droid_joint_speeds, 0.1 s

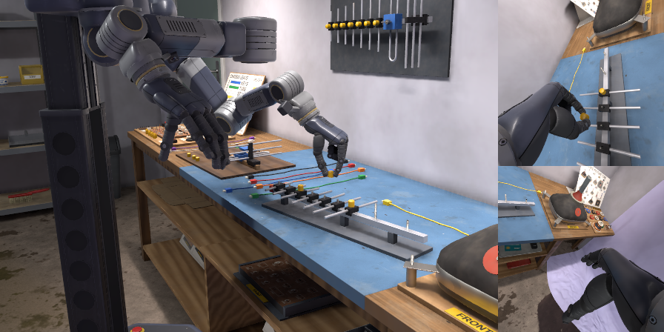R joints 5 88 86 124 -55 -104 -103, 291 -461 263, 0 0 -100, 94 -34 0, 96, tips 15 -12 123, 21 106 124, 4 106 125, -13 107 122, -28 104 102. L joints -5 43 -46 77 10 -75 34, 552 -69 131, 2 0 -100, -95 30 -2, 2, tips 16 -34 124, 16 -58 126, 6 -45 62, -10 -43 56, -22 -42 51. Torso joints 581. Base. Camera 464 -1270 452, -9 97 -24, 100 9 -4

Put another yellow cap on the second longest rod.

[0.00, 0.00, 0.00, 0.01, 0.00, -0.01, -0.01, 0.00, 0.000, 0.000, 0.000, 0.000, 0.000, 0.000, 0.000, 0.000, 0.000, 0.000, 0.000, 0.000, 0.000, 0.000, 0.000, -0.34, 0.14, 0.02, -0.59, -0.05, 0.35, 0.17, 1.00, 0.000, 0.000, 0.000, 0.000, 0.000, 0.000, 0.000, 0.000, 0.000, 0.000, 0.000, 0.000, 0.000, 0.000, 0.000, 0.000, 0.000, 0.000, 0.00]
